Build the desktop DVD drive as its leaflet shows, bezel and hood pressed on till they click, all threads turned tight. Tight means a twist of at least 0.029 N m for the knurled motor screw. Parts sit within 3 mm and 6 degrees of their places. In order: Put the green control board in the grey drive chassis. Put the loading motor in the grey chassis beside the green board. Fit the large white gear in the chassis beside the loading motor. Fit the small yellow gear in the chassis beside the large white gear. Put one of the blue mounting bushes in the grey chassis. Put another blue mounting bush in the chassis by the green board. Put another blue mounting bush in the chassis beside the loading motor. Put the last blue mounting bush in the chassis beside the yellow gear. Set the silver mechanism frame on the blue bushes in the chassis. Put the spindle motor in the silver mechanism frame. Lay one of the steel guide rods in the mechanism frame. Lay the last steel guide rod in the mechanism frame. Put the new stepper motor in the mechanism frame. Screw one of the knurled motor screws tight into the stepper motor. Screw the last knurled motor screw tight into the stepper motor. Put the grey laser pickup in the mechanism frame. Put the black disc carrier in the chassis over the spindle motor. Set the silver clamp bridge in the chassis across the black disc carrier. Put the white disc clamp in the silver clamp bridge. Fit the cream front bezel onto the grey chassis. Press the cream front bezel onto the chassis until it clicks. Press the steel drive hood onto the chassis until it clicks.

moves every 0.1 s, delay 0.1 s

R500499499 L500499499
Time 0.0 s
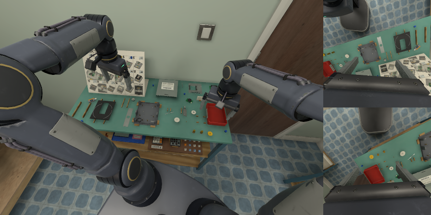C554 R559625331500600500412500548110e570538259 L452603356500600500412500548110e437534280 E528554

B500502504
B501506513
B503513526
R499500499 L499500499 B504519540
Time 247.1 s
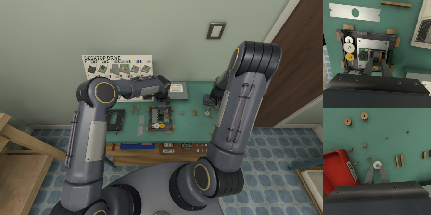C555 R573673363499600500402499518016e557552319 L499672362499600500500500600023e451575313 E485554

hold
hold
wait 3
R498499499 L499499499
hold
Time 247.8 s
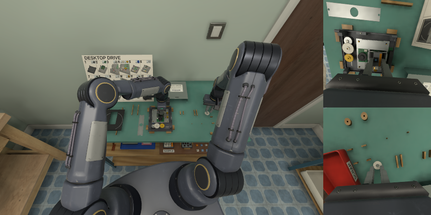C555 R573673363499600500402499518016e557552319 L499672362499600500500500600023e451575314 E485554

hold
hold
L499499499
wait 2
L499501499
L499503499
L499505499500499500500
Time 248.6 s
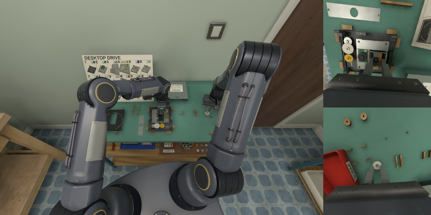C555 R573673363499600500402499518016e557552319 L499672362499600500500500600023e451575314 E485554

L500505499
L500505499
hold
hold
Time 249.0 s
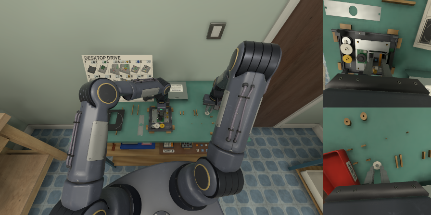C555 R573673363499600500402499518016e557552319 L499675362499600500499500600023e451577314 E485554

hold
L499500499500500500510
L499500499500500500507
hold
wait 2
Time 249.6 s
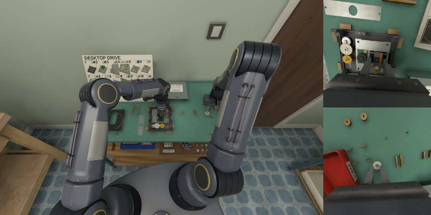C555 R573673363499600500402499518016e557552319 L499675362499600500499500600032e451577314 E485554

hold
L499497499
L500491499
L496485498500497499500
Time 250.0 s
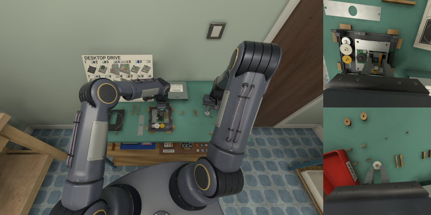C555 R573673363499600500402499518016e557552319 L499674362499600500499500600030e451577314 E485554

L488482497500492499500
L475484496500484500500
L462491495500475500500
L453496495500468500500
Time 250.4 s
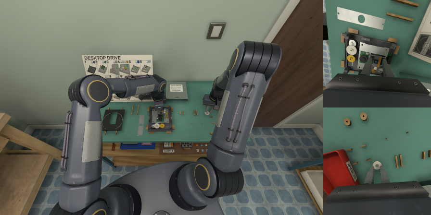C555 R573673363499600500402499518016e557552319 L490668361500600500478500598030e445569311 E485554

L449499494500465499500
L449499494501464499500
L448499494501464500500
L448499494500465500500
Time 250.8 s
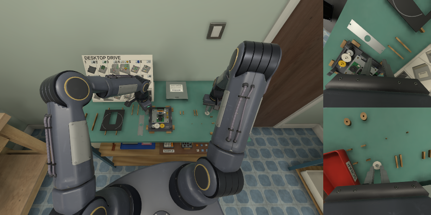C555 R573673363499600500402499518016e557552319 L472668360501600501438500579030e437564307 E485554

L447499493500464500500
L448499493500465500500
L449499494501465500500
L453499495501468500500
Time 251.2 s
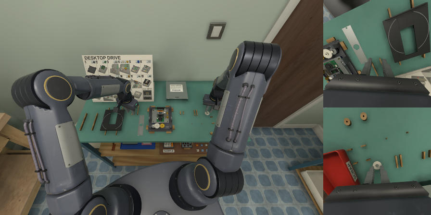C555 R573673363499600500402499518016e557552319 L451668358500600501408500539030e429559302 E485554

L458499494500472500500
L469502496500479500500
L481507497500487500500
L492509498500495500500
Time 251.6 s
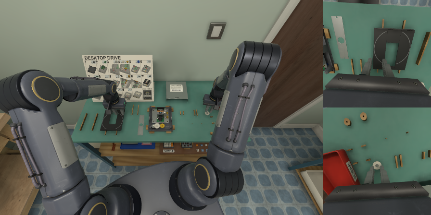C555 R573673363499600500402500518016e557552319 L435669357500600502400500503030e424557299 E485554

L498506499
hold
L500500499
hold
hold
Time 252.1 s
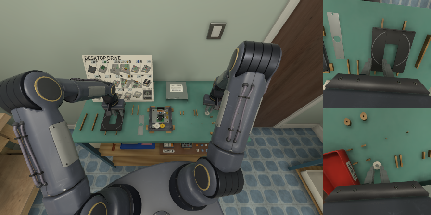C555 R573673363499600500402500518016e557552319 L434671357500600502400500501030e423558299 E485554

hold
hold
hold
hold
L500500499500500500521
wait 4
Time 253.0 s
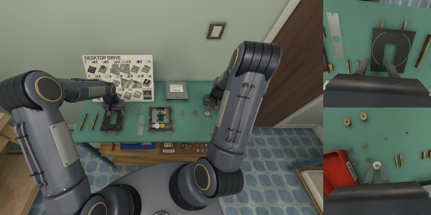C555 R573673363499600500402500518016e557552319 L434671357500600502400500501051e423558300 E485554

hold
L499501499
L499504499501500500500
L500508499
L500509499
L500509499
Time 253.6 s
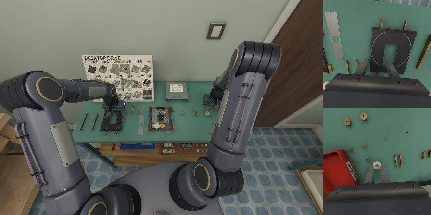C555 R573673363499600500402500518016e557552319 L434673357500600503400500501051e423559300 E485554

L499508499
L500507499
L500505499
L500503499
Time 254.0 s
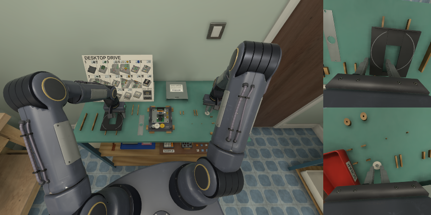C555 R573673363499600500402500518016e557552319 L434677357500600503400500501051e424561302 E485554

hold
hold
hold
L500499499500500500460
L500499499500500500460
L500499499500500500460
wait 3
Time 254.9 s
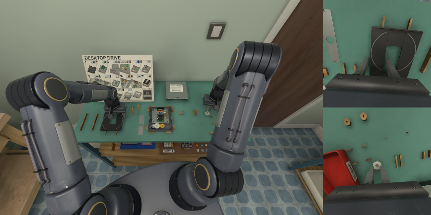C555 R573673363499600500402500518016e557552319 L434678357500600502400500501051e424561303 E485554

hold
L499500499501500500490
L500496499501500500490
L500490499500500500490
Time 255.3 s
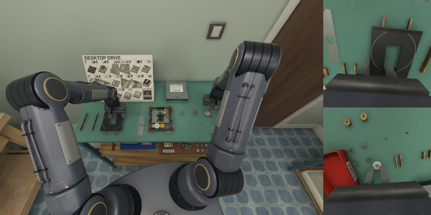C555 R573673363499600500402499518016e557552319 L434678357500600503400500501041e424561302 E485554

L507485500
L519486500
L533489500
L545492500
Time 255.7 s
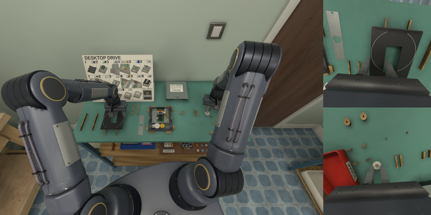C555 R573673363499600500402500518016e557552319 L438673357500600503400500501041e426559301 E485554

L552493500499500500500
L556494501
L555494501
L557494501
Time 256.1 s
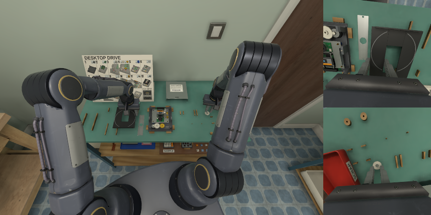C555 R573673363499600500402500518016e557552319 L458670357500600502400500501041e437558302 E485554

L557493500
L556494500499500500500
L556494500
L554494500
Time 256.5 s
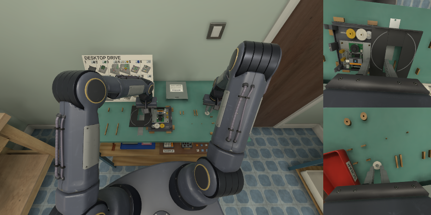C555 R573673363499600500402499518016e557552319 L484668357499600501400499501041e455561304 E485554

L551494500e527512504
L544495500e523513504
L531499500500500499500e518512504
L518506499
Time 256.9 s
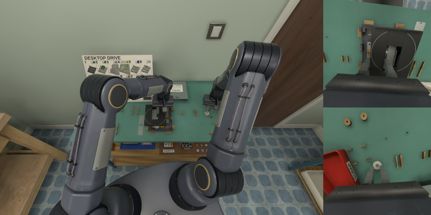C555 R573673363499600500402499518016e557552319 L503666358499600500400499501041e463565305 E485554

L507509499
L501506500
hold
L499500499
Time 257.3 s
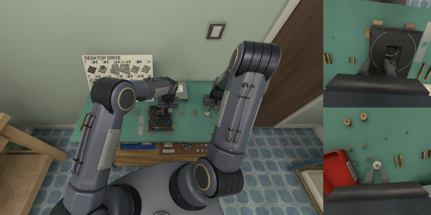C555 R573673363499600500402499518016e557552319 L508669358500600500400500501041e467568306 E485554

hold
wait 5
L500500499
L500502499
L500504498500501500500
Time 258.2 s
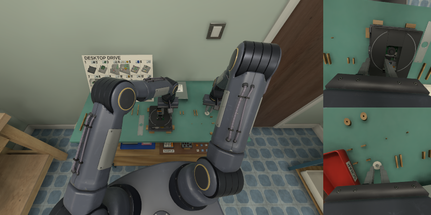C555 R573673363499600500402499518016e557552319 L508670358500600500400500501041e467568306 E485554

L499505498
L499505499
L499505499
L499504499
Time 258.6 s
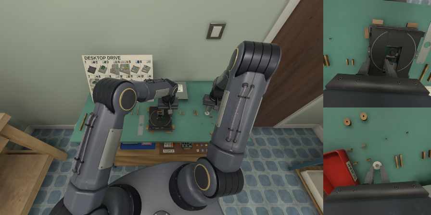C555 R573673363499600500402499518016e557552319 L508672358500600500400500502041e467569306 E485554

L499503498
hold
hold
L499499499500500500500
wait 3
L500499499500500500510
L500499499500500500507
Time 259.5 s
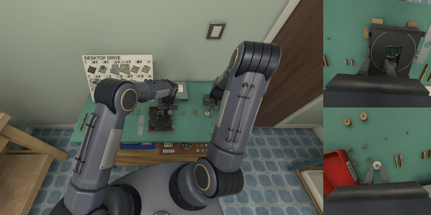C555 R573673363499600500402499518016e557552319 L508673358499600501400499501041e468569307 E485554

hold
hold
hold
L499494498500500499500
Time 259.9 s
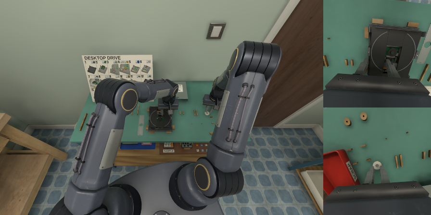C555 R573673363499600500402499518016e557552319 L508673358499600500400499502048e468569307 E485554

L497489497
L488487495
L477489491
L464494487
